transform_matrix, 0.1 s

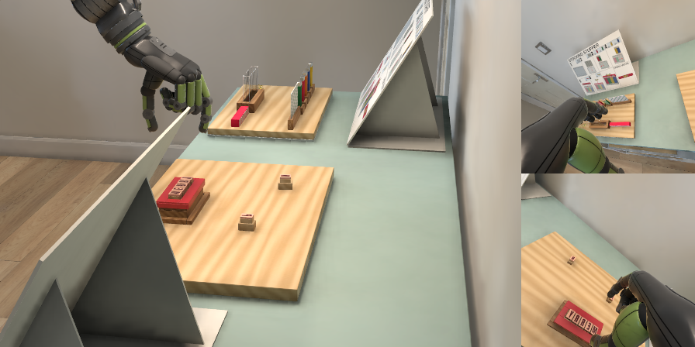R 341 -402 159, 1 -2 -100, 87 -50 2, 42, tips 15 8 124, 15 86 125, 7 44 74, -9 40 66, -21 39 60. L 425 -36 312, 0 0 -100, -100 0 0, 96, tips 15 12 123, 21 -106 124, 4 -106 125, -13 -107 122, -28 -104 102. Base. Camera 1 -1629 530, 34 88 -34, 93 -36 0
right matrix: 0.498 0.867 0.015 0.341 0.867 -0.498 -0.016 -0.402 -0.006 0.020 -1.000 0.159; gripper: 0.042; thumb: 0.015 0.008 0.124; index: 0.015 0.086 0.125; middle: 0.007 0.044 0.074; ring: -0.009 0.040 0.066; little: -0.021 0.039 0.060
left matrix: 0.002 -1.000 -0.003 0.425 -1.000 -0.002 0.001 -0.036 -0.001 0.003 -1.000 0.312; gripper: 0.096; thumb: 0.015 0.012 0.123; index: 0.021 -0.106 0.124; middle: 0.004 -0.106 0.125; ring: -0.013 -0.107 0.122; little: -0.028 -0.104 0.102
base: 0.000 0.000 0.000

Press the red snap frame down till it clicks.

right matrix: 0.499 0.867 0.012 0.341 0.867 -0.498 -0.016 -0.403 -0.008 0.018 -1.000 0.173
left matrix: 0.002 -1.000 -0.003 0.425 -1.000 -0.002 0.003 -0.037 -0.003 0.003 -1.000 0.312
